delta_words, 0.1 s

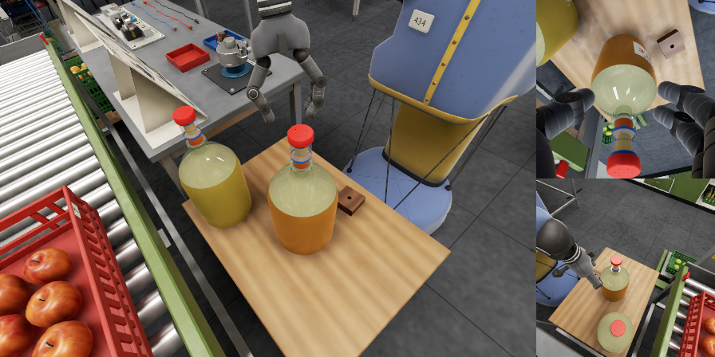R 4 347 462, 6 96 -28, 99 -3 13, 68, tips 0 -46 177, 15 45 178, -15 44 178. Camera 708, -10 78 62, 99 12 0

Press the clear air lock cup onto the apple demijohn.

R left 2 up 1 away 13 tipnear 3 tipright 1 close 1t500500500i500500500m500501500
